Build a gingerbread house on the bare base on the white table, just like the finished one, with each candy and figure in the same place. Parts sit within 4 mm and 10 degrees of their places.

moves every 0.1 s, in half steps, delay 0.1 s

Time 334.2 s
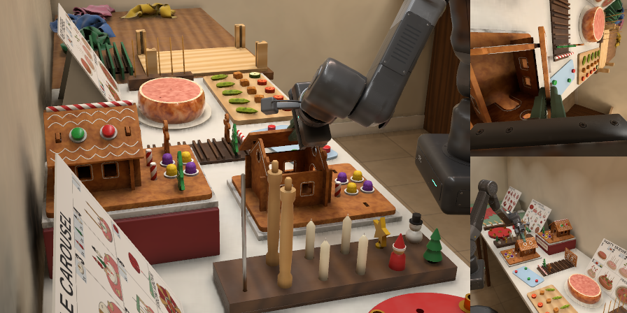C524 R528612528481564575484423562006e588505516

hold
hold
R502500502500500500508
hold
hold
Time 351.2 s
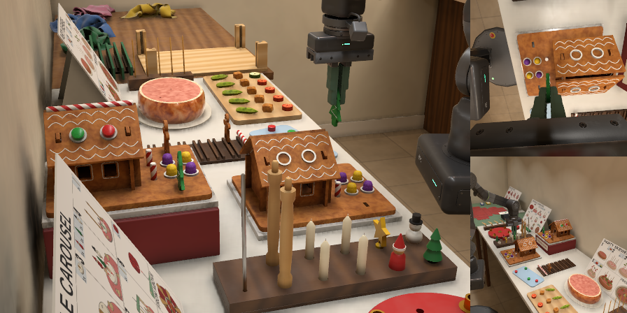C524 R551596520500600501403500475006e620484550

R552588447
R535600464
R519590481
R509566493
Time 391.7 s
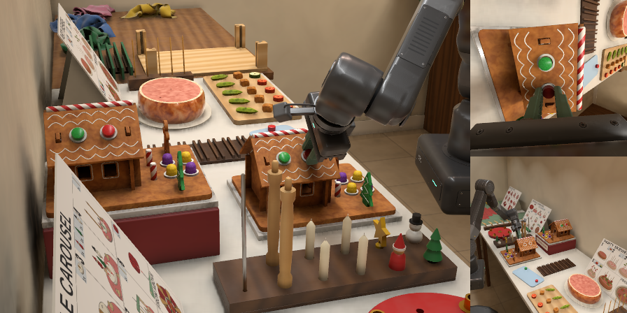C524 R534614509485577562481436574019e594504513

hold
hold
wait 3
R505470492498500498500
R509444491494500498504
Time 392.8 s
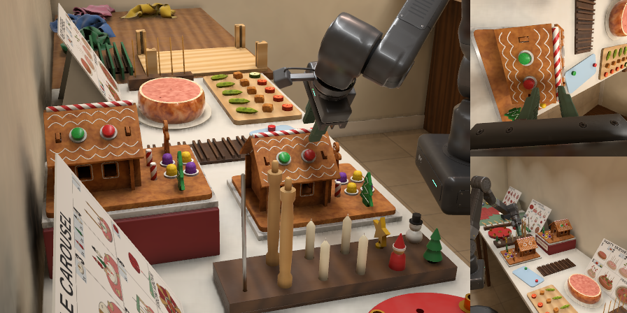C524 R534602516487583555479444580030e600495525

R488492615480500495500
R486498615480500497500
R486502615480500497500
R486506615482500495500
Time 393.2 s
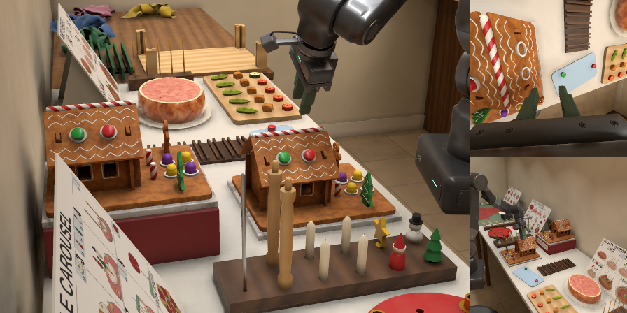C524 R531600545490592538477461589034e605488546

R486512615482500495500
R486516615482500495500
R486520615482500497500
R484526613482500497500
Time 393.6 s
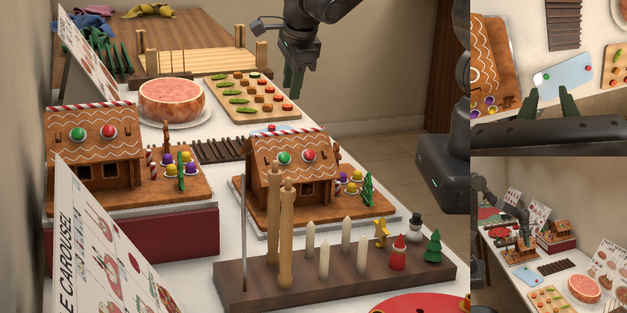C524 R529603570494597524476475594034e603488557

R484534611484500495500
R485540609484500495500
R487550605484500495500
R487560599486500497500
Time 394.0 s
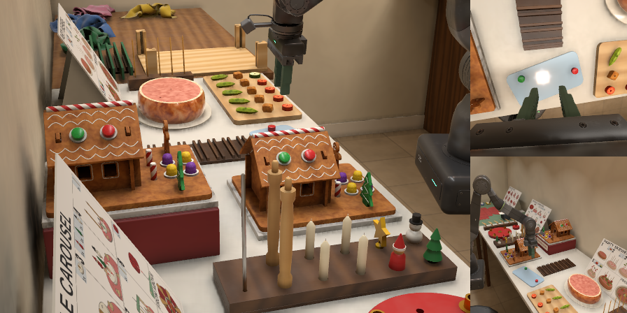C524 R526611595497599510475490596034e591492568

R488574587488500497500
R491582570490500497500
R495576542494500498500
R501558518
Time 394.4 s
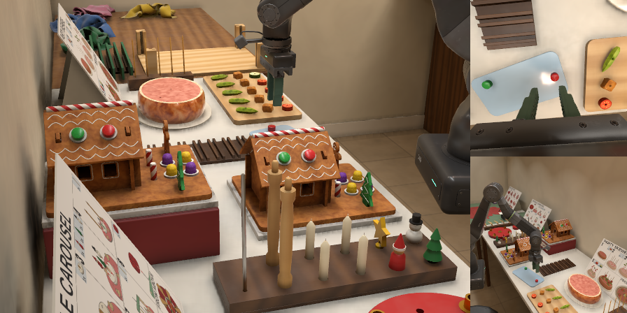C524 R523628613500600500475499597034e576502580

R502530504
R502508500
hold
hold
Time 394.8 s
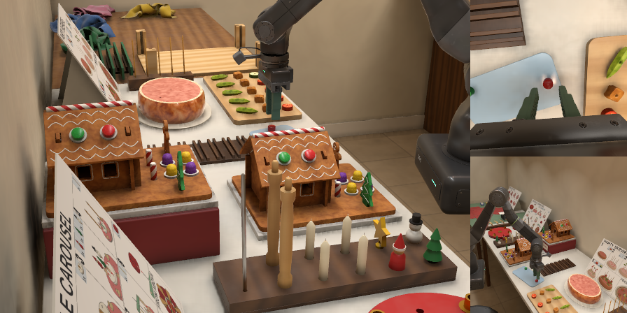C524 R523634614500600500475500597034e574504581

hold
hold
R502498496
hold
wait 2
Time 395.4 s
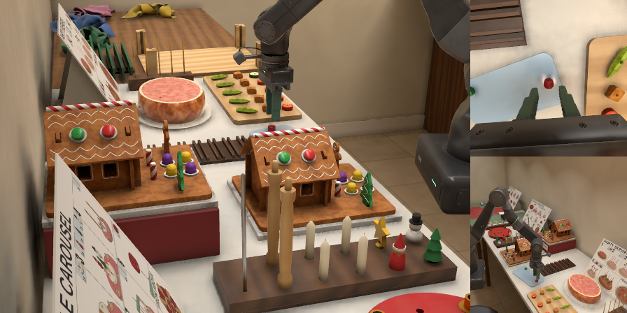C524 R523634614500600500475499597034e574504581

R498516498498502500500
R496534498
R498536500
R502526500
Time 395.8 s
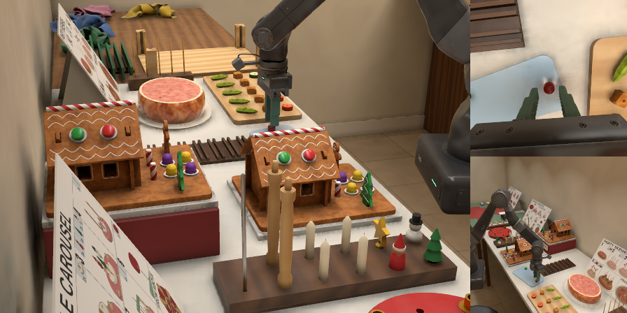C524 R523639614500600500476500597034e570507582

R504512500
hold
R500498498
hold
R502500498500500500483
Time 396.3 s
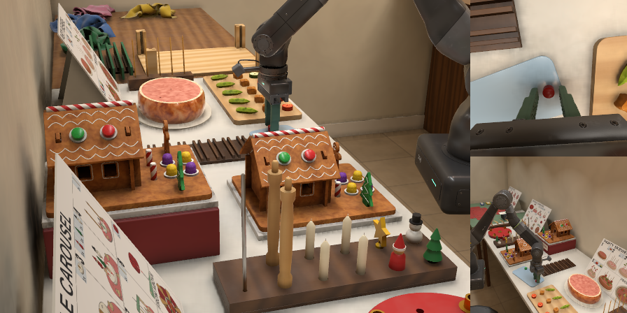C524 R523641614500600500476500597034e569508583

hold
R502498500
hold
hold
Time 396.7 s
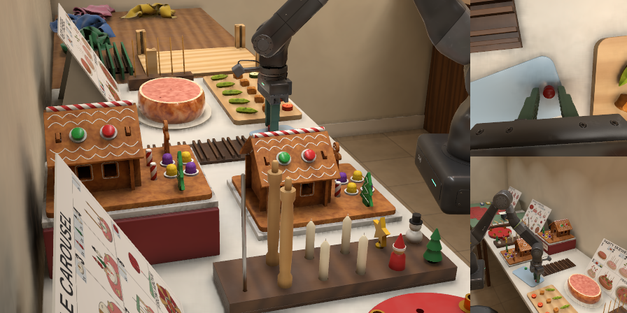C524 R523641614500600499476501597020e569508583

hold
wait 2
R501478486496500500500
R498458470492500499500
R496448440486500497500
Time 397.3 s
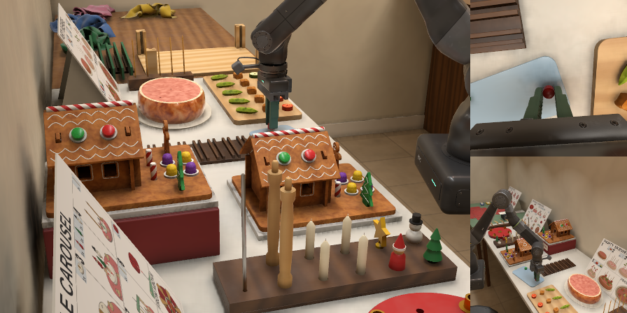C524 R522637611500600497476503597019e571506581

R494446411478500495500
R493448395474500492500
R493452389472500492500
R494454387472498492500
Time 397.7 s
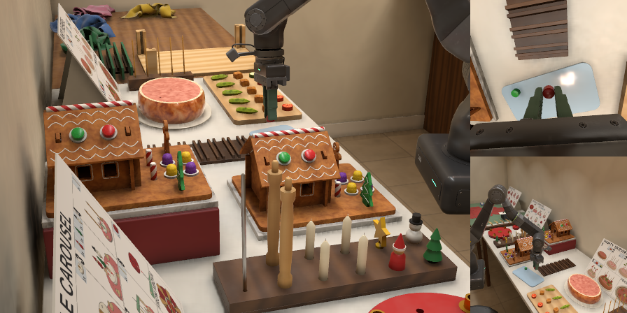C524 R520626589505598479477521595019e576501574

R494458385470500492500
R492460385470500492500
R494462385470500492500
R494462383470500492500
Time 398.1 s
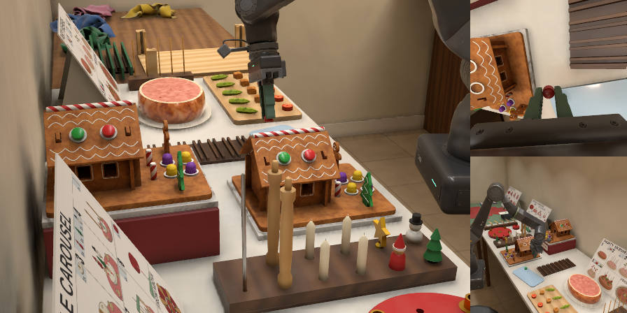C524 R518617564510591459478542588019e577500567

R494466383470500492500
R496472385472500492500
R497478392474500494500
R500490412480500495500
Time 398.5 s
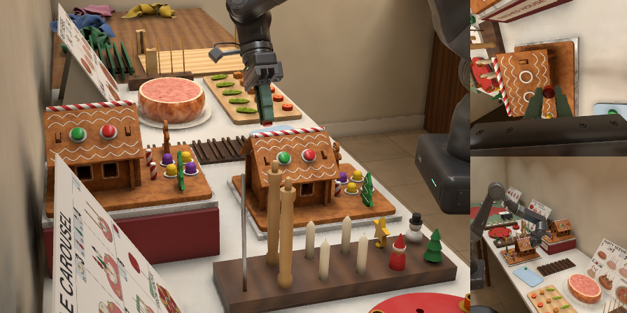C524 R516611542514581444480558579019e577500563

R502502440486500497500
R502504470
hold
hold
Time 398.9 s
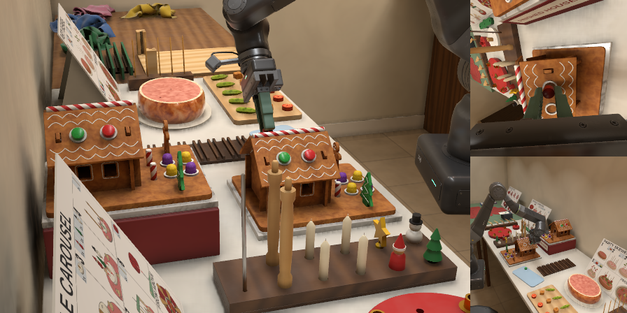C524 R516611531515576437481565574019e575501559

R502500500
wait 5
R502506498
R504512496
R504512494
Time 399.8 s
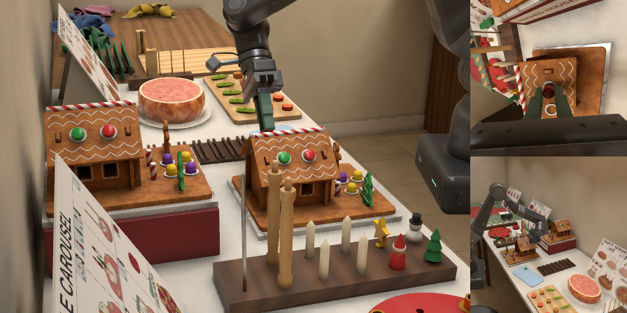C524 R516612530515576437481565574019e574502559

R505508492
hold
hold
hold
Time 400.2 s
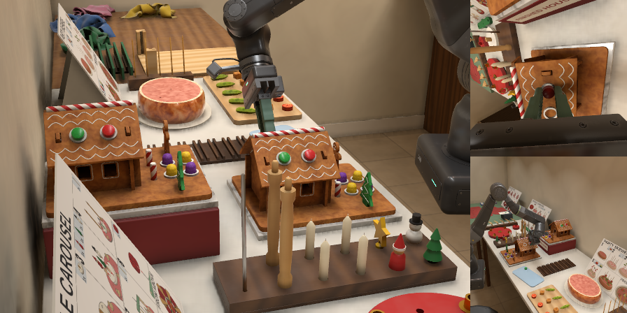C524 R516614529515576437481565574019e573502558

R502498500500500500511
hold
hold
hold
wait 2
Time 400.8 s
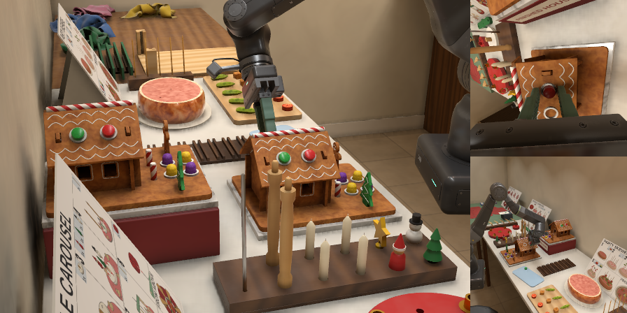C524 R516614529516576437481565574030e573502558

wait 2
R504488528506500500504
R508480559514500503500
R524498586530500508500
R539526605545502513500
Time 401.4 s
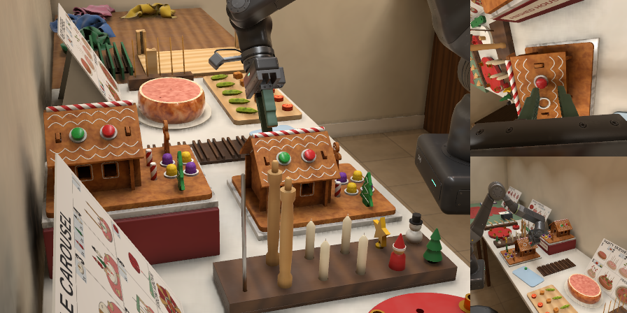C524 R518612538514581444480558579031e576500560

R547542609551500514500
R549552608551500514500
R547560601551500514500
R544562591547500513500
